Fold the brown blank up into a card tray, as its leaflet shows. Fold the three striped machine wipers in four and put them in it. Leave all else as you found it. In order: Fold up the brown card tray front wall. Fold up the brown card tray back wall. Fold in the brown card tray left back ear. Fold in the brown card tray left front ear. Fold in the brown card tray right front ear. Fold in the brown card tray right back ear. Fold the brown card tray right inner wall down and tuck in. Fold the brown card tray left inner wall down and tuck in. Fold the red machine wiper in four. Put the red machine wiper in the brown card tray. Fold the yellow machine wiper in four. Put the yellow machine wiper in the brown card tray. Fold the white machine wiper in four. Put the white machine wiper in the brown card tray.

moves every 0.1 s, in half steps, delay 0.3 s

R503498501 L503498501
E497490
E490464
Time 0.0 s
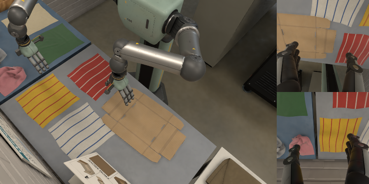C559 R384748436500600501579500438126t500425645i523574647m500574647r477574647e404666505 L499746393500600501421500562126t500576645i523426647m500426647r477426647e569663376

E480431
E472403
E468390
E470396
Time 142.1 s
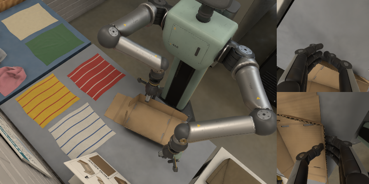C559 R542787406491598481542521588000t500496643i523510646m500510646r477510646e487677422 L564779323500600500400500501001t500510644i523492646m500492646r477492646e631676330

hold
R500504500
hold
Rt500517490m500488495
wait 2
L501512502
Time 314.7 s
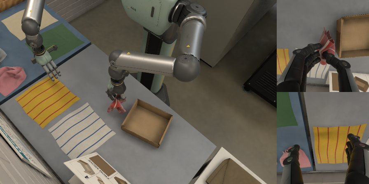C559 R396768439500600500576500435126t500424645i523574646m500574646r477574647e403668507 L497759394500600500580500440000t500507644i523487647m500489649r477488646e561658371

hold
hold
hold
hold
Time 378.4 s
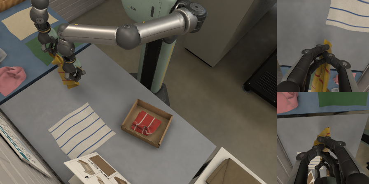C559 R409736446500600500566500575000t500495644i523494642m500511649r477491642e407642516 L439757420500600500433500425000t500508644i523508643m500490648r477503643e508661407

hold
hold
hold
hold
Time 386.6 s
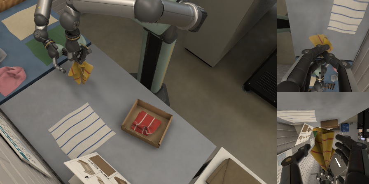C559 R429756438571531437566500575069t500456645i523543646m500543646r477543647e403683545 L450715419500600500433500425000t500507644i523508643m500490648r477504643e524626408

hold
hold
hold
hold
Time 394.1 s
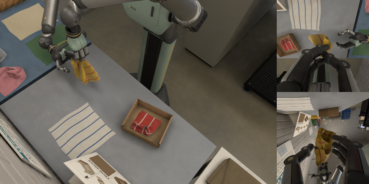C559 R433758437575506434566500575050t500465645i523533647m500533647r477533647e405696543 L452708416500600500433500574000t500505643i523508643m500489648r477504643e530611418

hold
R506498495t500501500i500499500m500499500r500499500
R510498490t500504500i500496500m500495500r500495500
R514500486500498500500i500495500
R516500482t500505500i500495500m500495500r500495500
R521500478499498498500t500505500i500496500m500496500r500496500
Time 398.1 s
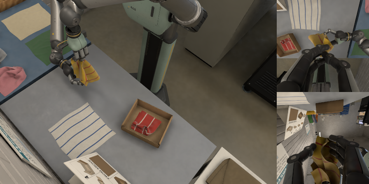C559 R452760418578496437563500578035t500473645i523526647m500525646r477525646e409709526 L452708416500600500433500574000t500505643i523508643m500489648r477504643e530611418

hold
hold
hold
hold
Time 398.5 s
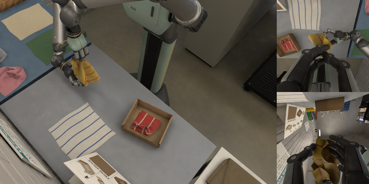C559 R453762418578490438563500578035t500473645i523526647m500525646r477525646e411713525 L452708416500600500433500574000t500505643i523508643m500489648r477504643e530611418

hold
hold
hold
hold
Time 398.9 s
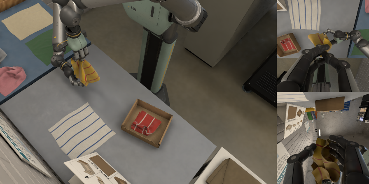C559 R453762418578490438563500578035t500473645i523526647m500525646r477525646e411713525 L452708416500600500433500574000t500505643i523508643m500489648r477504643e530611418

Rt500502500i500497499m500499500r500499500
Rt500505500i500494499m500496500r500496500
Ri500494500
Rt500505500m500496500r500496500
Rt500505500i500496500m500496500r500496500
Rt500505500i500495500m500496500r500496500
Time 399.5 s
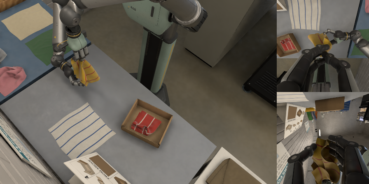C559 R453762418578490438563500578031t500475645i523522646m500524646r477524646e411713525 L452708416500600500433500574000t500505643i523508643m500489648r477504643e530612418

Rt500505500i500495500m500496500r500496500
Rt500505500i500495500m500496500r500496500
Rt500505500i500495500m500496500r500496500
Rt500505500i500495500m500496500r500496500
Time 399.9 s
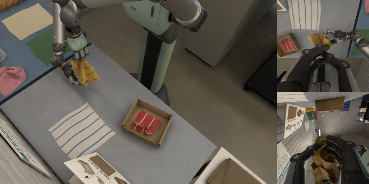C559 R453762418578490438563500578021t500480645i523517647m500519646r477519646e411713525 L452708416500600500433500574000t500505643i523508643m500489648r477504643e530612418

Rt500505500i500495500m500496500r500496500
Rt500505500i500495500m500496500r500496500
Rt500505500i500494500m500496500r500496500
Rt500505500i500494500m500496500r500496500
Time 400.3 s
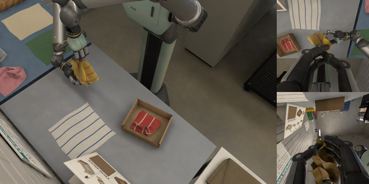C559 R453762418578490438563500578013t500485645i523512647m500515646r477515646e411713525 L452708416500600500433500574000t500505643i523508643m500489648r477504643e530611418

Rt500505500i500494500m500496500r500496500
Rt500505500i500494499m500496500r500496500
Rt500505500m500495500r500496500
Rt500506500i500497500m500494500r500496501
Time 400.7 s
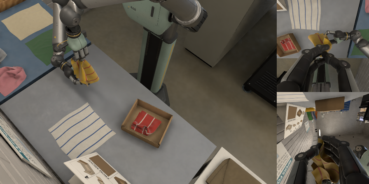C559 R453762418578490438563500578002t500491645i523505647m500510646r477510646e411713525 L452708416500600500433500574000t500505643i523508643m500489648r477504643e530611418

Rt500506499m500493499r500496500
Rt500502499m500497499r500495500
Rt500505498m500495498r500499500
Rt500511495i500496498m500492497r500497498
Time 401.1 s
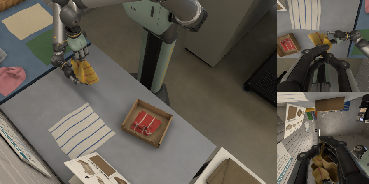C559 R453762418578490438563500578000t500493647i523501647m500510648r477506647e411713525 L452708416500600500433500574000t500505643i523508643m500489648r477504643e530611418

Rt500517492i500493497m500489496r500495497
Rt500520489i500492495m500487494r500493496
Ri500494497
Rm500485494
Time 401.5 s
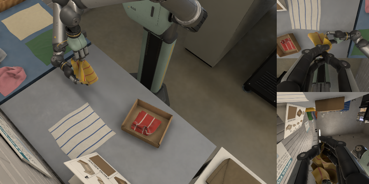C559 R453762418578490438563500578000t500493646i523499646m500510648r477503646e411713525 L452708416500600500433500574000t500505643i523508643m500489648r477504643e530611418

Ri500499500
Rt500517491r500499500
hold
hold
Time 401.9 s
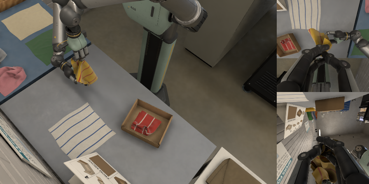C559 R453762418578490438563500578000t500496645i523492643m500512648r477498643e411713525 L452708416500600500433500574000t500505643i523508643m500489648r477504643e530612418

hold
hold
hold
hold
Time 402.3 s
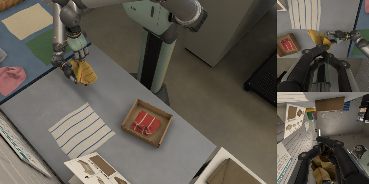C559 R453762418578490438563500578000t500496645i523492643m500512648r477497644e411713525 L452708416500600500433500574000t500505643i523508643m500489648r477504643e530612418

hold
hold
hold
R501498502
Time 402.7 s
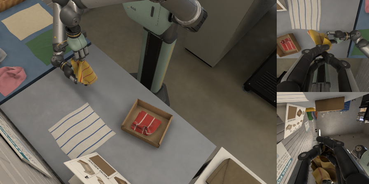C559 R453762418578490438563500578000t500496645i523492643m500513648r477497644e411713525 L452708416500600500433500574000t500505643i523508643m500489648r477504643e530612418

R493496508502500503500 L503498500502494499500
R485494517505500506500 L501500502502488499500
R478492520506500511500 L501500502500484500500
R476492521509500511500 L501498502500482500500
R476488521509500511500e483458514 L500498500500482500500
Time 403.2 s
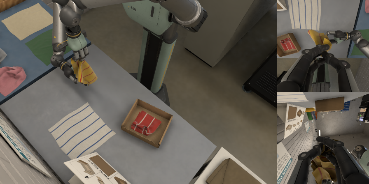C559 R452762418578491438563500578000t500496645i523492643m500513648r477497644e410712526 L452708416500600500432500573000t500505643i523508643m500489648r477504643e530612418

R477488523509500511500e484458512 L500500500500482500500
R473488524510500513500 L501500502500480500500
R473488524511500514500 L501500502500480500500
R473484524511500514500 L500502503498480501500
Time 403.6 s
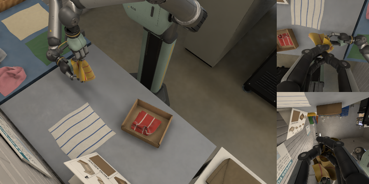C559 R446760423578501437563500578000t500496645i523492643m500513648r477497643e407704530 L451708416500600500423500564000t500505643i523508643m500489648r477504643e529613417

R474482525511500514500 L500502503498478501500e492506503
R474482525511500514500 L501502502500476500500
R471480525512500516500 L501502502500476500500
R471480525512500516500 L498504501501476502500
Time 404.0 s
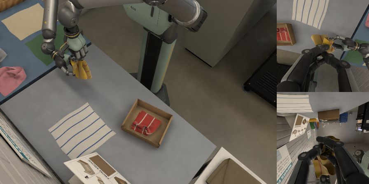C559 R440758428577513437563500577000t500497645i523492643m500513648r477497643e404694534 L450709416500600500414500551000t500505643i523508643m500489648r477504643e528614417

R473480524512500516500 L498506501501476502500
R473480524514500517500 L500506500500474500500
R473480524515500516500 L500506503500474500500
R471480525515500516500 L500508503500476500500
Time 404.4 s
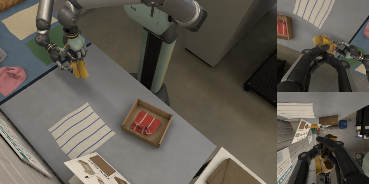C559 R433755433574526438564501577000t500497645i523492643m500513648r477497643e403685540 L450710417500600500406500535000t500505643i523508643m500489648r477504643e527616416

R470478524514500517500 L500510503500474500500
R475478523514500517500 L500510503500474500500
R476476521514500517500 L498512501498474501500
R476476521515500516500 L498512501498472501500
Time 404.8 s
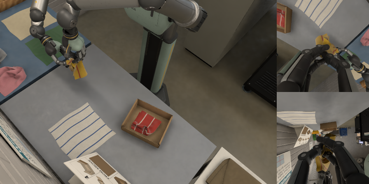C559 R426751439570541442564500577000t500497645i523492643m500513648r477497643e403677545 L449711417500600500401500517000t500505643i523508643m500489648r477504643e525618415

R475474520515500516500 L500514503500472500500
R478474517514500517500 L500516503500472500500
R481474518515500519500 L498516501500474500500
R482476516516500518500 L500516500500474500500
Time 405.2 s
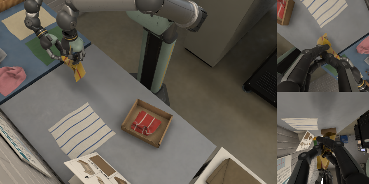C559 R420747444563555446565500576000t500497645i523492643m500513648r477497643e403671549 L448714417500600500400500496000t500505643i523508643m500489648r477504643e523621413

R481474515515500516500 L500518503500472500500
R484476512514500517500 L500518503501472502500
R489476511514500517500 L500520503500472503500
R490474510516500518500 L500520500498472501500
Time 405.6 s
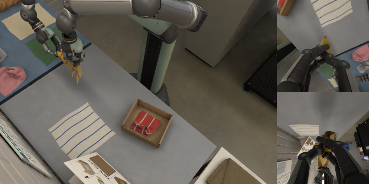C559 R414742448555569453565500576000t500497645i523492643m500513648r477497643e404666550 L447718417501600500403501476000t500505643i523508643m500489648r477504643e521625412

R489476509516500518500 L498522501500474500500
R491476505514500517500 L498522504500474500500
R494478505515500516500 L500524503500474500500
R497478505515502516500 L501524502500474500500
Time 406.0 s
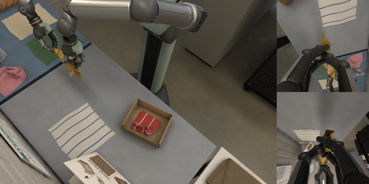C559 R410737450546580460565500576000t500497645i523492643m500513649r477497643e404661549 L446723418500600500410500456000t500505643i523508643m500489648r477504643e520629410

R498480501512502516500 L500526500500474500500
R500480500512500516500 L498526501500474500500
R500482500514500514500 L500526503498476501500
R502484499514500514500 L498526501498484501500
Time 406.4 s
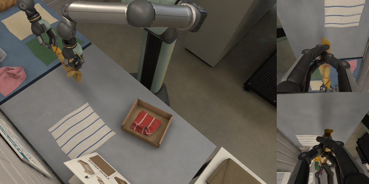C559 R408733452535588469565500576000t500497645i523492643m500513649r477497643e404656546 L445728418500600500421500439000t500505643i523508643m500489648r477504643e518634408

R503486498514500514500 L501526502500490500500
R505488496512500516500 L501526502
R506488495511500514500e506468465 L500528503
R508490497511502514500 L498526501
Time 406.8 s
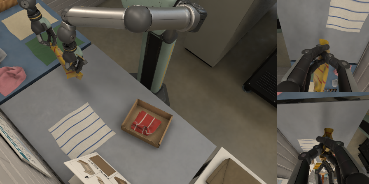C559 R407730452525594478566500575000t500497645i523492643m500513649r477497643e404651540 L444734418500600500432500427000t500505643i523508643m500489648r477504643e515639407

R508490494511502514500 L500526503
R509494493511500511500 L501526502
R509494493511500511500 L501526502
R509496493510500510500 L500524500
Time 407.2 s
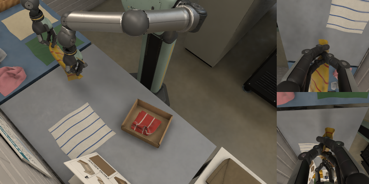C559 R407728451516598485566501575000t500497645i523492643m500513649r477497643e405644534 L443740419501600500433500425000t500505643i523508643m500489648r477504643e514643407

R511496491509500511500 L500522500
R511498491509500511500 L501522502
R511498494507500509500 L501520502
R508498497 L501512502
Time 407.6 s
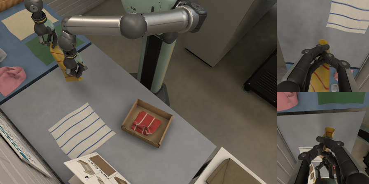C559 R408727449506600494566500575000t500497645i523492643m500513649r477497643e407640526 L442746419501600500433500426000t500505643i523508643m500489648r477504643e512646407

hold
hold
hold
hold
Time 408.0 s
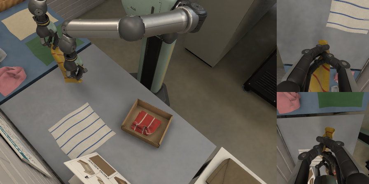C559 R409727448500600499566501575000t500497645i523492643m500513649r477497643e408638520 L442751419501600500433500426000t500505643i523508643m500489648r477504643e511649408

hold
hold
hold
hold
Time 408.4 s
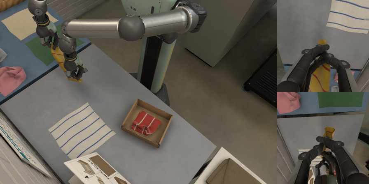C559 R409727448500600499566501575000t500497645i523492643m500513649r477497643e408638520 L442751419501600500433500426000t500505643i523508643m500489648r477504643e511649407

hold
Li500497500r500498500
Li500496500r500495501
hold
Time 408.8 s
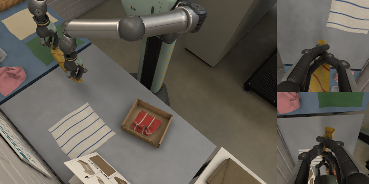C559 R409727448500600499566501575000t500497645i523492643m500513649r477497643e408638520 L442751419501600500433500426000t500505643i523508643m500489648r477504643e511649407

Li500496500r500494501
Li500495501r500494501
Li500494501r500494501
Li500494502r500493502
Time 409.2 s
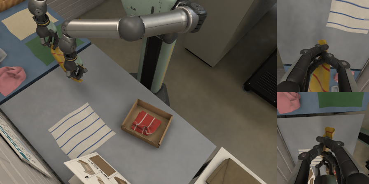C559 R409727448500600499566501575000t500497645i523492643m500513649r477497643e408638520 L442751419501600500433500426000t500505643i523505643m500489648r477501644e511649407

Li500493502r500493502
Li500493502
Li500493502
Li500493502
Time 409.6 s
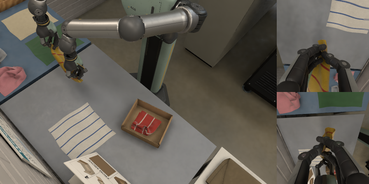C559 R409727448500600499566501575000t500497645i523492643m500513649r477497643e408638520 L442751419501600500433500426000t500505643i523499644m500489648r477494645e511649407

hold
hold
hold
hold
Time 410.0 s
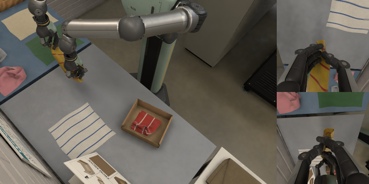C559 R409727448500600499566501575000t500497645i523492643m500513649r477497643e408638520 L442751419501600500433500426000t500505643i523492646m500489648r477490646e511649407

hold
hold
hold
R500508497503502500500 L499510496501500502500
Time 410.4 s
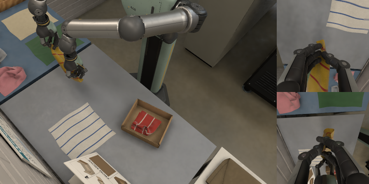C559 R409727448500600499566501575000t500497645i523492643m500513649r477497643e408638520 L442751419501600500433500426000t500505643i523489647m500489648r477490646e511649407

R498518491 L497522492
R497524490 L497528490
R497524492 L495526491e491518507
R499526496 L499528496e489518509
R502526496 L500528497
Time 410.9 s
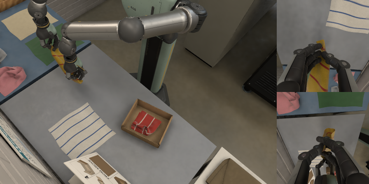C559 R409729447500600500567500574000t500497645i523492643m500513649r477497643e408639518 L441754418500600501433500426000t500505643i523489647m500489649r477490646e510651407

R503528498 L502530499
R503530498 L503532500
R504532502 L506534501497500502500e496536495
R508532507 L508534504e500540490
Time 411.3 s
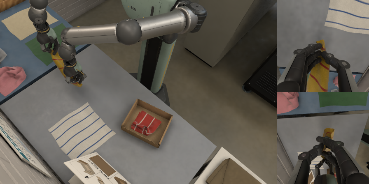C559 R408736446500600500567500574000t500497645i523492643m500513649r477497643e407641516 L440760417500600501433500426000t500505643i523489647m500489648r477490646e509655408

R510534510 L512534509497500502500e501530492
R513532510 L513532513495500504500e499518498
R515528516 L515530516494500505500
R518526519e497508502 L518526519495500507500
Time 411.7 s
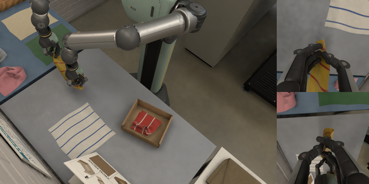C559 R408742446500600500567499575000t500497645i523492643m500513649r477497643e406645515 L440767417499600499433499426000t500505643i523489647m500489648r477490646e508662407

R522524521 L523524523495500507500
R527522525 L527522525495500507500
R529520528 L529522528492500506500
R528518529 L528520529492500506500
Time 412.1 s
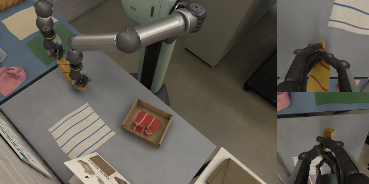C559 R411750450500600500567500575000t500497645i523492643m500513649r477497643e405648516 L443775421495600495433493426000t500505643i523489647m500489648r477490646e509664406

R526520530 L529522530492500506500e504524492
R525522529 L528520529493500508500e505532491
R527520527e497510510 L529520528493500508500e502528496
R528518526 L528518526491500507500
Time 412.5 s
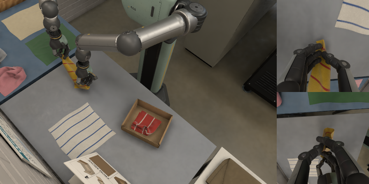C559 R416754455500600500567500575000t500497645i523492643m500513649r477497643e404650520 L448779426491599491434487426000t500505643i523489647m500489648r477490646e510666404

R529516528 L529520530491500507500
R530518532e494524518 L530520532492500506500e494530505
R530514532e494532518 L529516530492500506500e498538501
R532514534 L528516529492500506500e498534504
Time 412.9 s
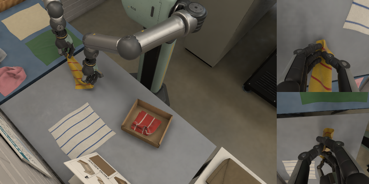C559 R422759461500600500567500575000t500497645i523492643m500513649r477497643e403652523 L454784433485598484435478427000t500505643i523489647m500489648r477490646e510671403

R534514534 L528516529492500506500e491522515
R534514534 L528514529492500506500
R524512524 L524512524493500508500
R510514510502502499500 L519512518495500507500
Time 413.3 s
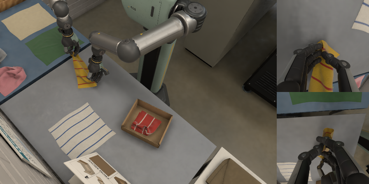C559 R427763467500600500567500575000t500497645i523492643m500513649r477497643e402658527 L459788438481596479436472428000t500505643i523489647m500489648r477490646e510678404

R491516489506502495500 L516510513494500505500
R479518473509500493500 L513508510495500504500e497522510
R475518469511498491500 L508504507497500502500e504528499
R476518470509500493500 L505500503e505520496
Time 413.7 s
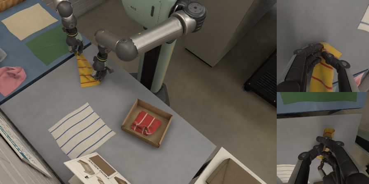C559 R432766472501600501567499574000t500497645i523492643m500513649r477497643e401660529 L464791444476594474438465430000t500505643i523489647m500489648r477490646e508681408

R479520473508500491500 L505498503e503512498
R481522476507500492500 Le502504499
R483524478508500494500
R484524480508500494500 L504500502
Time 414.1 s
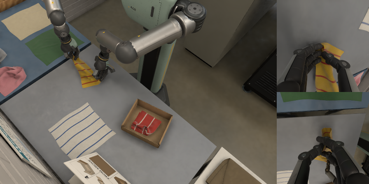C559 R426771466507599509567489574000t500497645i523492643m500513649r477497643e402661520 L465792445475593472438463431000t500505643i523489647m500489648r477490646e508685409

R485526481509500493500
R485526481508500494500
R488526481508500494500
R490526485508500494500
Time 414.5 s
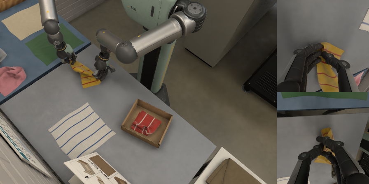C559 R422777461513598515566480573000t500498645i523492643m500513649r477497643e402664512 L465792445475593472438463431000t500505643i523489647m500489648r477490646e508686409

R492526486506500495500 L504498502
R491526489503500495500e506534475
R491526489503500495500e508538478
R494528492505500496500
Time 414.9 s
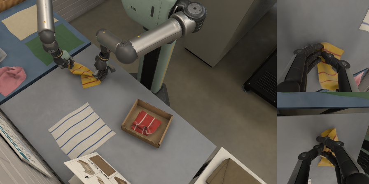C559 R419783458518596521564472571000t500498645i523492643m500513649r477497643e404668502 L466792445475593472438463431000t500505643i523489647m500489648r477490646e508686409

R497526492505500496500
R497520492503500498500
R499512496 L503498500
hold
